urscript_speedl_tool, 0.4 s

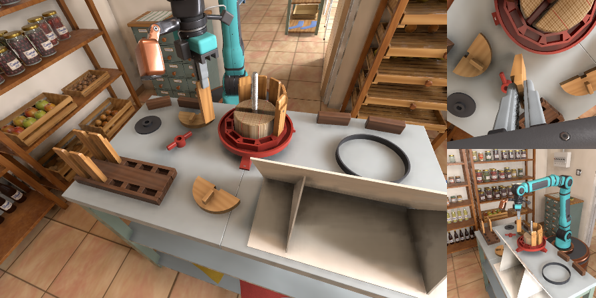R -85 289 506, 0 100 -1, 63 0 -78, 8. Camera 508, -8 74 67, 99 10 0

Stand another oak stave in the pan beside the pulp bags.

speedl(in_tool([0.150, 0.030, 0.020, 0.01, 0.02, -0.46]), a=5)
rq_move(255)
